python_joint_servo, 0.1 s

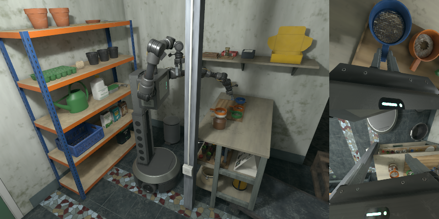R joints 161 7 -95 103 -68 69 -162, 286 -20 504, 0 0 -100, 0 100 0, 110. L joints 91 32 -126 35 -42 22 -67, 756 513 67, 43 2 -90, 6 -100 0, 17. Torso joints 717. Base. Camera 691 -1516 969, -30 83 -47, 95 32 -4
right.servo_j([2.817, 0.122, -1.662, 1.800, -1.191, 1.210, -2.834])
right.gripper.move(0.110)
left.servo_j([1.596, 0.561, -2.198, 0.602, -0.741, 0.379, -1.173])
left.gripper.move(0.017)
torso.move(0.717)
base.move(0.000, 0.000, 0.000)

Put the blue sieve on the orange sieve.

right.servo_j([2.817, 0.122, -1.664, 1.799, -1.191, 1.209, -2.836])
left.servo_j([1.646, 0.574, -2.198, 0.638, -0.782, 0.376, -1.178])
left.gripper.move(0.000)
